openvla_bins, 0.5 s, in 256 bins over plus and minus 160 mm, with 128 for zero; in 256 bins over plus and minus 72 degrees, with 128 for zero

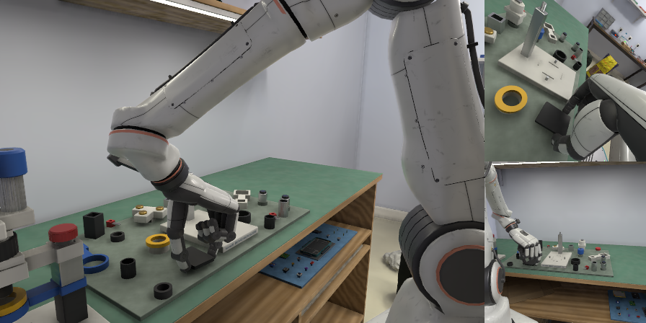R -85 190 688, -1 98 21, 68 -14 72, 29, tips 21 30 176, 22 100 177, 9 62 100, -14 57 89, -30 56 80. Base. Camera 359, 1 -98 -21

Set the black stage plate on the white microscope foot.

128 126 128 128 128 128 24 128 136 127 129 121 127 129 128 122 128 129 123 128 130 124 128 128 128
